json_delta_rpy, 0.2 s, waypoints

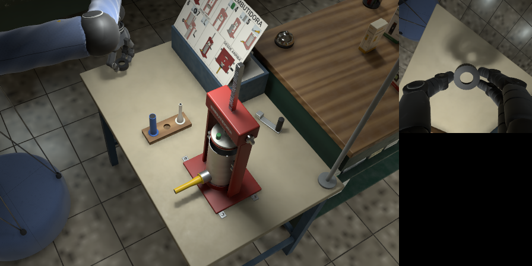R 591 312 84, -1 1 -100, 48 88 0, 49, tips 0 -36 176, 15 36 178, -15 36 178. Base. Camera 847 -966 1387, 5 58 -81, 100 0 5

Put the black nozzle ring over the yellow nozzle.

{"arm": {"position": {"x": -0.5, "y": -20.3, "z": -0.3}, "rotation": {"roll": 0.9, "pitch": -1.5, "yaw": -2.5}, "grip": 0.23, "thumb": {"thumb_x": 0.0, "thumb_y": 13.9, "thumb_z": -3.8}, "index": {"index_x": 0.0, "index_y": -12.0, "index_z": -2.2}, "middle": {"middle_x": 0.0, "middle_y": -11.0, "middle_z": -2.1}}}
